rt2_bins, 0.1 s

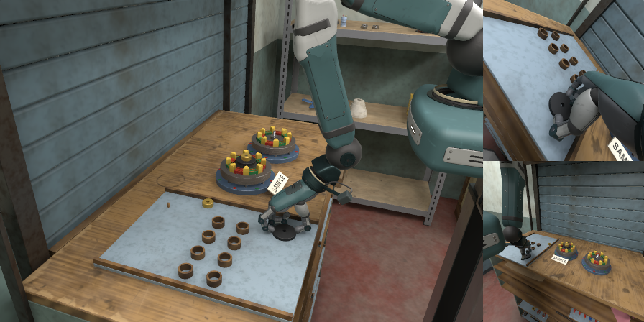R 377 119 10, 0 0 -100, 95 31 0, 29, tips 16 16 108, 16 77 108, 6 43 72. Base. Camera 270 846 571, 25 -85 -46, -95 -30 3

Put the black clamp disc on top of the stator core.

0 128 128 128 128 128 128 217 128 128 128 128 128 128 128 128 128 128 128 128
